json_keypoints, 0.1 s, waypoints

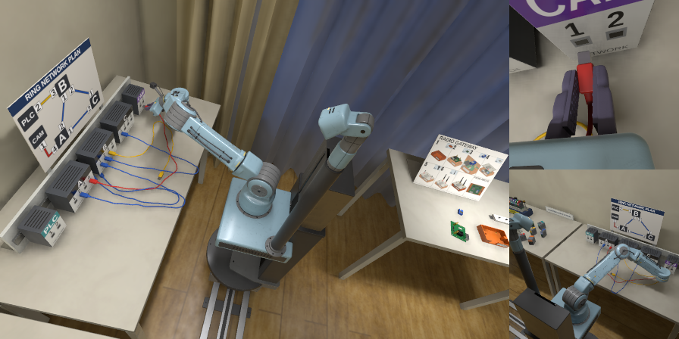R 685 -384 68, 82 -1 -57, -2 -100 0, 15. Base. Camera 195 690 1105, -8 -63 -77, -96 -15 22
{"arm": {"points": [586.5, -382.1, 136.2, 685.3, -366.5, 67.7, 684.6, -401.0, 67.5]}, "base": [0.0, 0.0, 0.000]}

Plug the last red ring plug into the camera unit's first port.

{"arm": {"points": [596.7, -382.5, 136.2, 695.3, -374.1, 67.6, 694.9, -394.1, 67.6]}, "base": [0.1, 0.2, 0.000]}
